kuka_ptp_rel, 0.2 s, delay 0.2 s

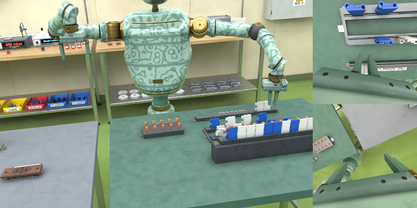R joints 108 71 -77 110 -136 148 162, 383 -369 1240, 0 0 -100, 0 -100 0, 110. L joints 30 86 -46 85 113 -84 18, 346 587 952, -2 -1 -100, -7 -100 1, 16. Torso joints 412. Camera 1748 113 1590, -91 -7 -41, -6 100 -6

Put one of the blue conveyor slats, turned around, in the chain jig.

R: PTP_REL {A1 0.06, A2 -0.02, A3 -0.02, A4 -0.02, A5 -0.01, A6 0.05, A7 -0.03}
L: PTP_REL {A1 4.80, A2 -4.46, A3 -0.66, A4 -6.59, A5 -0.78, A6 -3.72, A7 20.03}
